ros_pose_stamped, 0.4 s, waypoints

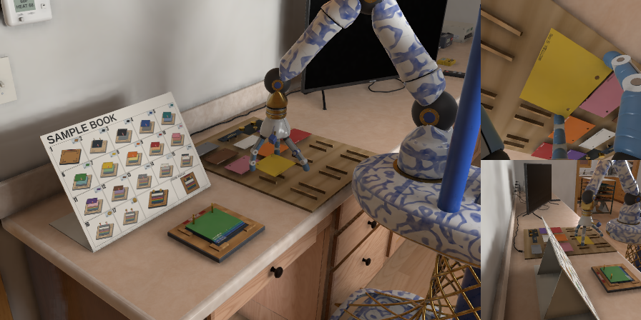R 445 161 827, 0 0 -100, 100 2 0, 142, tips 0 -112 126, 61 32 149, -62 32 149. Base. Camera -313 1235 1492, 57 -69 -45, -77 -64 1
pose: {position: {x: 0.4454, y: 0.1613, z: 0.8266}, orientation: {x: 0.701, y: 0.713, z: 0.001, w: 0.001}}
gripper: {position: 0.1421}
thumb: {thumb_x: 0.0000, thumb_y: -0.1117, thumb_z: 0.1262}
index: {index_x: 0.0613, index_y: 0.0321, index_z: 0.1489}
middle: {middle_x: -0.0617, middle_y: 0.0320, middle_z: 0.1489}
base: {forward: 0.0000, left: 0.0000, turn_left: 0.000}

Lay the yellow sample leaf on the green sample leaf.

pose: {position: {x: 0.4454, y: 0.1614, z: 0.8383}, orientation: {x: 0.702, y: 0.713, z: 0.000, w: 0.000}}
gripper: {position: 0.1364}
thumb: {thumb_x: 0.0000, thumb_y: -0.1116, thumb_z: 0.1266}
index: {index_x: 0.0473, index_y: 0.0294, index_z: 0.1509}
middle: {middle_x: -0.0477, middle_y: 0.0290, middle_z: 0.1509}
